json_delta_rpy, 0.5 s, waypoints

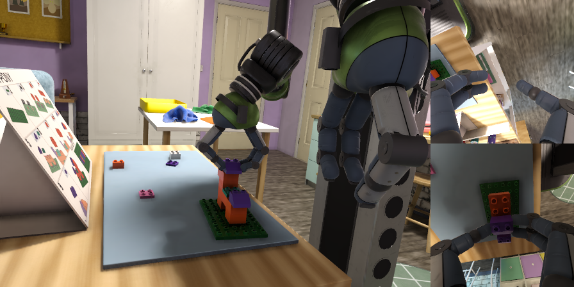R 378 133 102, -1 1 -100, -99 12 1, 26, tips 0 -22 128, 12 21 130, -12 21 130. L 416 471 191, 1 1 -100, 43 90 1, 43, tips 0 31 129, 12 -30 131, -12 -30 130. Base. Camera 617 661 278, -35 -91 -21, -94 34 7

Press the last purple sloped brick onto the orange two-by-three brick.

{"right": {"position": {"x": 0.0, "y": 0.0, "z": -10.0}, "rotation": {"roll": 6.7, "pitch": -0.6, "yaw": -0.1}, "grip": 0.08, "thumb": {"thumb_x": 0.0, "thumb_y": 13.0, "thumb_z": -6.2}, "index": {"index_x": 0.0, "index_y": -11.4, "index_z": -4.9}, "middle": {"middle_x": 0.0, "middle_y": -11.5, "middle_z": -5.0}}, "left": {"position": {"x": 0.1, "y": -0.3, "z": -0.4}, "thumb": {"thumb_x": 0.0, "thumb_y": 0.1, "thumb_z": -0.1}, "index": {"index_x": 0.0, "index_y": -0.1, "index_z": -0.1}, "middle": {"middle_x": 0.0, "middle_y": -0.1, "middle_z": -0.1}}, "base": {"forward": -0.3, "left": -0.5, "turn_left": 0.0}}
